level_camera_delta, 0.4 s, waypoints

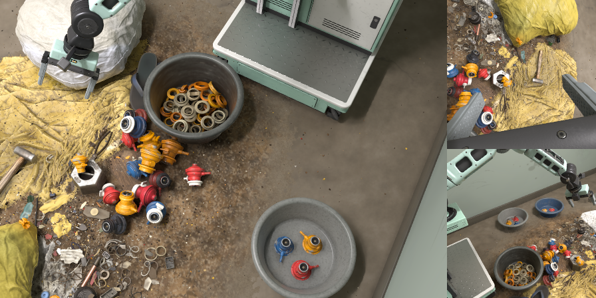R -395 1119 695, -42 85 -33, -91 -41 10, 110. Camera 1734, 2 91 42, 100 -2 0

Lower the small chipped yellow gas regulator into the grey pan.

R500601501
